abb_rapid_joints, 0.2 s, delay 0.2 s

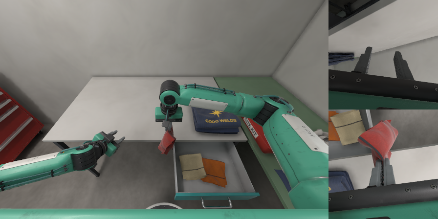R joints 77 22 -80 111 81 -99 85, 479 -16 999, -1 1 -100, -3 100 1, 3. L joints 37 71 -75 135 -4 -49 52, 491 245 913, 80 -26 -55, 50 79 35, 44. Torso joints 676. Base. Head 0 45. Camera 136 2 1470, 71 0 -71, 0 -100 0
T_ROB_R: MoveAbsJ [76.8,22.3,-79.8,111.2,80.9,-98.6,85.2], vmax, fine, tool0;
T_ROB_R: g_MoveTo 2.9;
T_ROB_L: MoveAbsJ [37.0,70.7,-75.0,135.3,-4.0,-48.6,51.8], vmax, fine, tool0;
T_ROB_L: g_MoveTo 43.9;
Set_torso [676.4];
Set_base [0.0,0.0,0.0];
Set_head [0.1,45.0];

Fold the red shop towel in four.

T_ROB_R: MoveAbsJ [80.5,11.8,-78.5,95.9,81.7,-99.9,81.0], vmax, fine, tool0;
T_ROB_R: g_MoveTo 0.0;
T_ROB_L: MoveAbsJ [28.2,67.9,-70.9,134.2,-21.8,-52.1,69.4], vmax, fine, tool0;
Set_base [0.1,0.0,0.0];
